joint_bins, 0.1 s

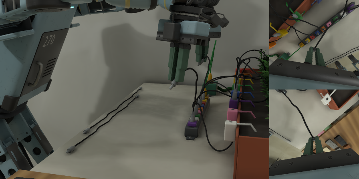R joints 126 51 -101 64 93 -100 -37, 568 -473 228, -11 -11 -99, 76 -64 -1, 10. L joints 121 -11 -106 27 108 -93 -21, 630 13 200, -4 6 -100, -84 -54 0, 11. Torso joints 435. Base. Camera 606 -1312 386, -15 96 -22, 99 15 0

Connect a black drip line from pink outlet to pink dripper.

125 125 135 115 134 138 134 0 126 127 132 120 127 141 138 0 128 128 128 128
